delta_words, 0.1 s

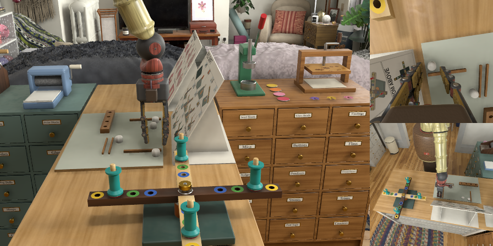R -97 499 1161, 1 100 0, -100 1 5, 42. Base. Camera 574, 0 37 93, 100 1 0

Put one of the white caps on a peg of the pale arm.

R left 2 down 21 away 1 tipaway 0 B500500500
